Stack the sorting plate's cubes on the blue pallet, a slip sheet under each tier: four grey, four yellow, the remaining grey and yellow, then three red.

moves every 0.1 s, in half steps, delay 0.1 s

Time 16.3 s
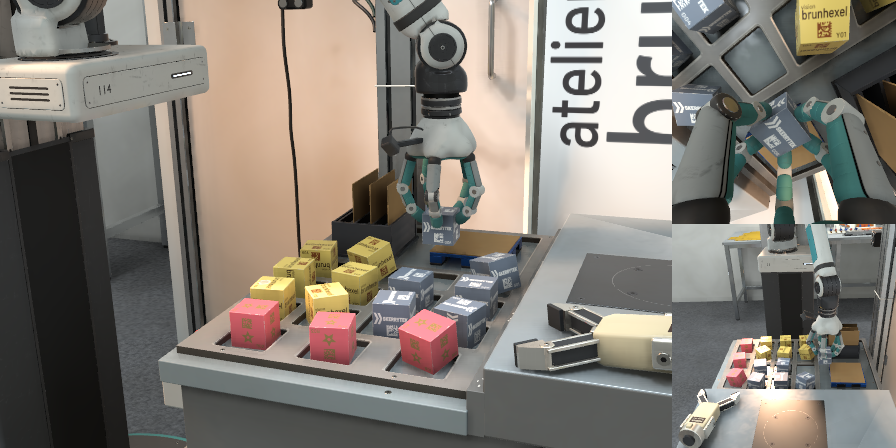C516 R538592560500600499533501594046t500465646i530491646m517524646r484523646l471491646e472451563

R512518537
R502522512
R499514498
Ri487503495m497491496r504490495
R497496499
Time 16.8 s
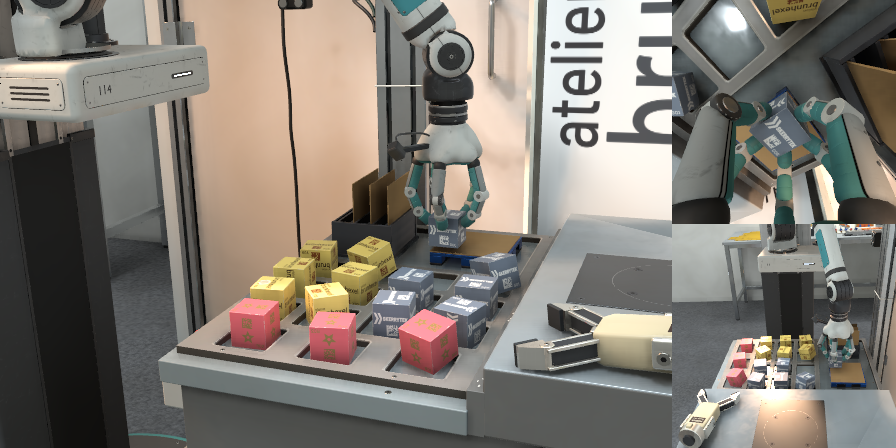C516 R541596569500600500539500592046t500465646i530491646m517524646r484523646l471491646e475455568

hold
R498500501t500505498i492502497m498495498r502494498l508502497
R500506504498498501500t500501500i499501500m500499500r500499500l501500500
R501510506498496501500t500499500i501500500m500501500r500501500l499500500
R500508504m500501500r500501500
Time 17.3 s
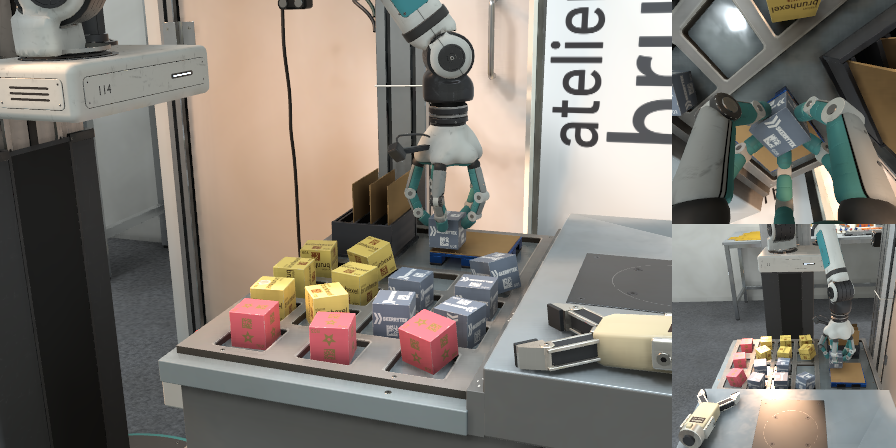C516 R542597570500600499538501593048t500464647i531490647m517524646r483524646l470490647e475456568

Ri501500500m501501500r499501500l499500500
Rt500499500m501501500
R497492499t500496500i504499500m503503500r497503500l496499500
R497480499t500492500i508497500m506507500r493508500l492497500
R499468494499504498500t500494500
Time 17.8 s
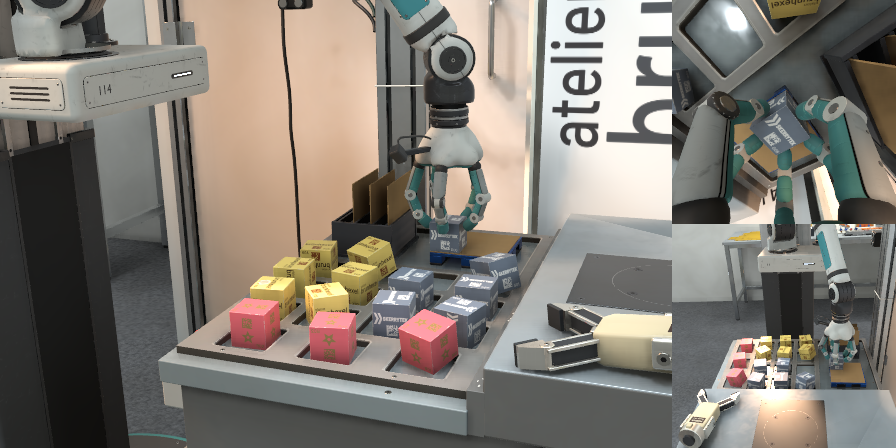C516 R542597570500600499537501593054t500460647i533490647m519527646r482526646l467490647e475457569

R503458480500512496500t500498500m504506501
R508458466499522494500t500501500
R511470450498530492500t500502500
R513484442497532490500m501501500r499501500
R514492439497534490500
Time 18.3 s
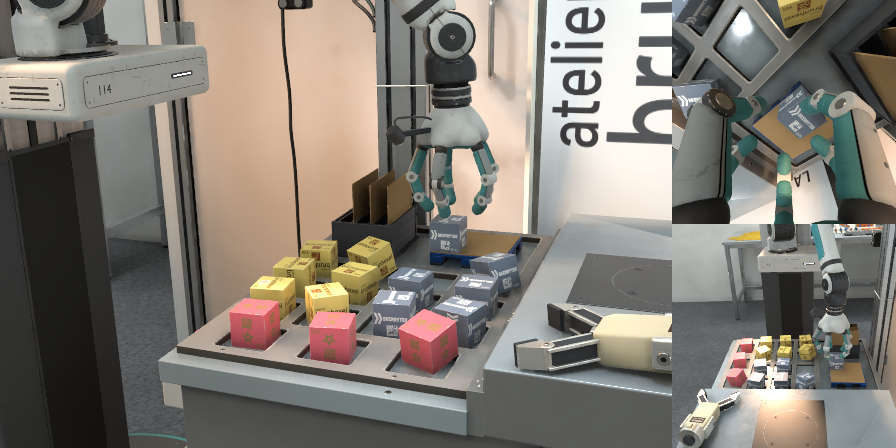C516 R544589562505600497553500585067t500457647i540487647m524534647r476533646l461487647e472451566

R514496439497534490500l499500500
R515498441497534490500
R514498439495534491500
R514500439495534491500
R515506441497532490500
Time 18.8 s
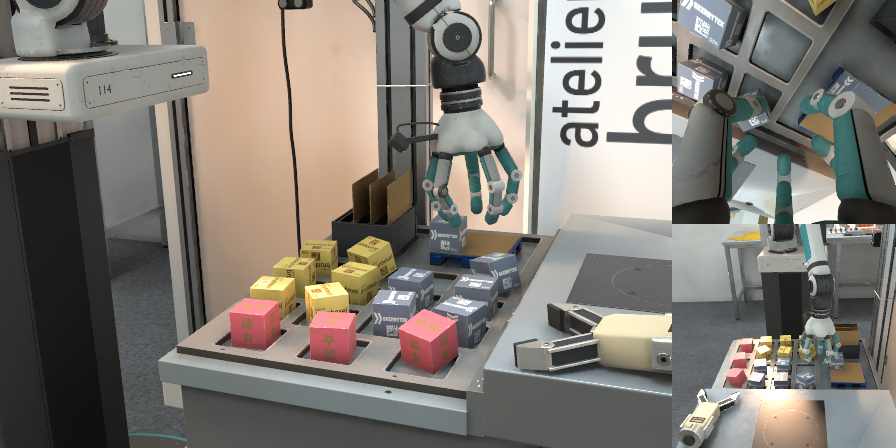C516 R549588546511599491577497564068t500458647i540487647m525534647r475534646l460487647e472451559

R514514444496532489500
R510522453497528490500
R507526471497518495500
R504524486
hold
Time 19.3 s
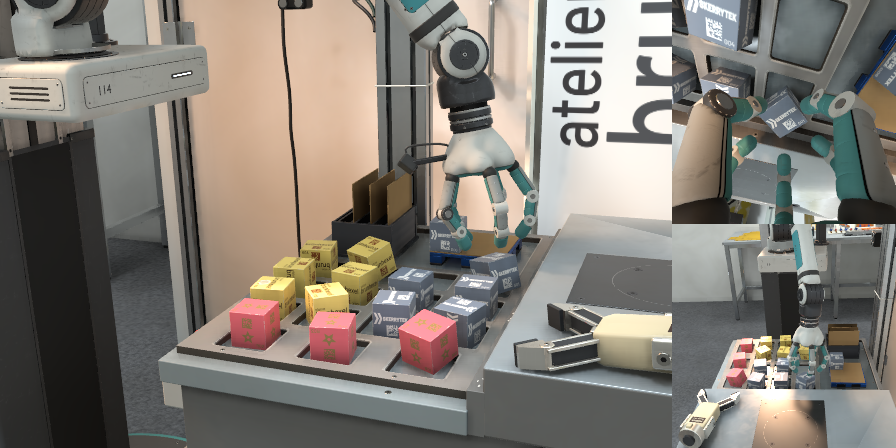C516 R552594534515598486589493545068t500458647i540487647m525534647r475534646l460487647e474456554

hold
hold
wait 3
R496498500
hold
hold
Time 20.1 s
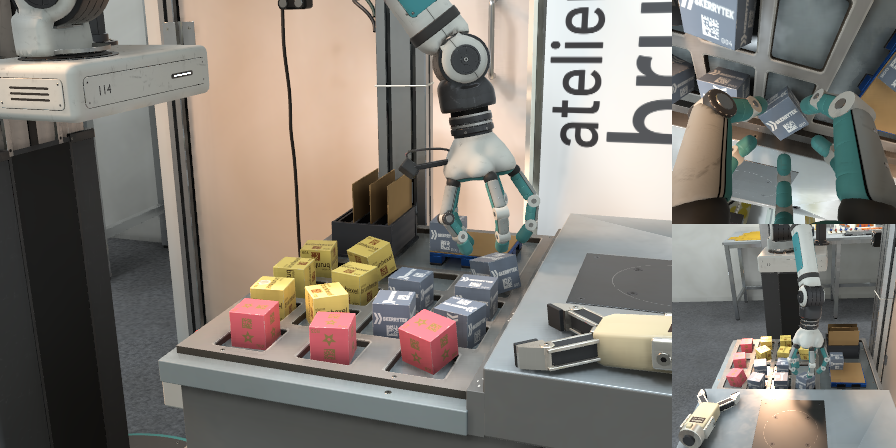C516 R552595534515598485589493545068t500458647i540487647m525534647r475534646l460487647e475457554

hold
R502512499t500503500i497501500m498498500r501498500l503501500
R504526500499502498500t500505500i495502500m497496500r503496500l505501500
R505532497t500505500m497496500
R504526495t500505500i495502500m497496500r503496500l505501500
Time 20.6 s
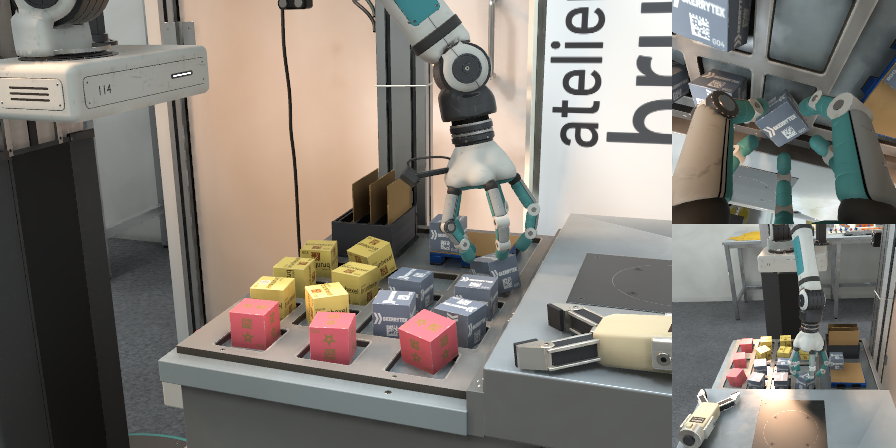C516 R553599534515598485589493545062t500461647i537488647m523532647r477532646l463488647e476460554

R500518496t500505500i495501500m497496500r503496500l505502500
R499510498t500505500i495501500m497496500l505502500
R499504498t500505500i495501500m497496500r503496500l505502500
Rt500501500i495502500m497496500l505502500
R499500498t500502499i499501499m500498499r500499499l502500499
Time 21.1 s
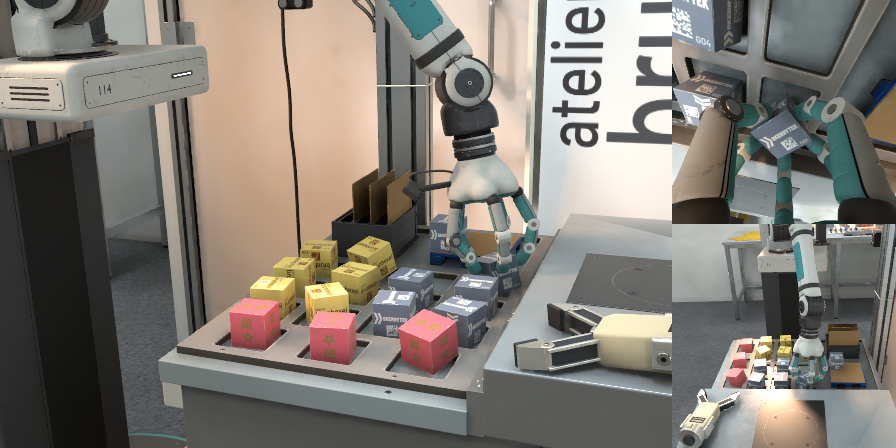C516 R553603533516598485589493545051t500467647i531490647m519528647r480528647l469490647e478463554

Rt500505498i494502498m497495498r503495498l506502498
Rt500509497i490503496m495491496r505492497l510503496
Rt500511496i487504495m493489495r507490496l513504495
R498496501
R498482501i488503495
R497460502500498500500r505491496
